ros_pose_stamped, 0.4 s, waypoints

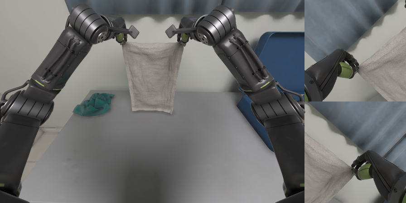R 634 -124 1214, 65 2 -76, 76 10 65, 1, tips 16 43 123, 22 59 126, 3 58 126, -13 51 122, -28 53 109. L 638 125 1214, 64 1 -77, -76 14 -64, 0, tips 16 -44 122, 21 -58 126, 4 -56 125, -12 -52 122, -27 -54 109. Base. Head 0 42. Camera 108 0 1344, 74 0 -67, 0 -100 0
right_pose: {position: {x: 0.6339, y: -0.1243, z: 1.2145}, orientation: {x: 0.627, y: 0.698, z: 0.238, w: 0.251}}
right_gripper: {position: 0.0007}
right_thumb: {thumb_x: 0.0164, thumb_y: 0.0432, thumb_z: 0.1226}
right_index: {index_x: 0.0219, index_y: 0.0594, index_z: 0.1263}
right_middle: {middle_x: 0.0035, middle_y: 0.0584, middle_z: 0.1256}
right_ring: {ring_x: -0.0125, ring_y: 0.0513, ring_z: 0.1215}
right_little: {little_x: -0.0276, little_y: 0.0530, little_z: 0.1094}
left_pose: {position: {x: 0.6380, y: 0.1247, z: 1.2141}, orientation: {x: -0.618, y: 0.708, z: -0.222, w: 0.260}}
left_gripper: {position: 0.0000}
left_thumb: {thumb_x: 0.0164, thumb_y: -0.0445, thumb_z: 0.1219}
left_index: {index_x: 0.0207, index_y: -0.0585, index_z: 0.1258}
left_middle: {middle_x: 0.0039, middle_y: -0.0563, middle_z: 0.1251}
left_ring: {ring_x: -0.0125, ring_y: -0.0517, ring_z: 0.1216}
left_little: {little_x: -0.0273, little_y: -0.0535, little_z: 0.1091}
base: {forward: 0.0000, left: 0.0000, turn_left: 0.000}
head: {pan: 0.000, tilt: 0.733}

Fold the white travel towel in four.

right_pose: {position: {x: 0.5946, y: -0.1243, z: 1.1672}, orientation: {x: 0.640, y: 0.714, z: 0.195, w: 0.207}}
right_gripper: {position: 0.0000}
right_thumb: {thumb_x: 0.0183, thumb_y: 0.0642, thumb_z: 0.1124}
right_index: {index_x: 0.0195, index_y: 0.0408, index_z: 0.1189}
right_middle: {middle_x: 0.0045, middle_y: 0.0511, middle_z: 0.1217}
right_ring: {ring_x: -0.0125, ring_y: 0.0512, ring_z: 0.1215}
right_little: {little_x: -0.0274, little_y: 0.0543, little_z: 0.1095}
left_pose: {position: {x: 0.5979, y: 0.1245, z: 1.1676}, orientation: {x: -0.631, y: 0.724, z: -0.181, w: 0.213}}
left_gripper: {position: 0.0005}
left_thumb: {thumb_x: 0.0179, thumb_y: -0.0641, thumb_z: 0.1123}
left_index: {index_x: 0.0199, index_y: -0.0427, index_z: 0.1193}
left_middle: {middle_x: 0.0043, middle_y: -0.0497, middle_z: 0.1218}
left_ring: {ring_x: -0.0125, ring_y: -0.0511, ring_z: 0.1217}
left_little: {little_x: -0.0271, little_y: -0.0552, little_z: 0.1091}
base: {forward: -0.0009, left: 0.0002, turn_left: 0.000}
